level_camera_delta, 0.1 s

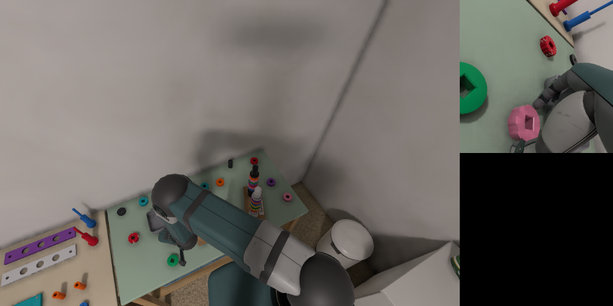R -254 1026 331, 6 96 27, -98 0 22, 34, tips 15 13 125, 15 81 126, 6 44 74. Base. Camera 1047, 0 78 63, 100 0 0

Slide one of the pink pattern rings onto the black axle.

R500504500500500500501t500499500i500500500m500500500 B500500500
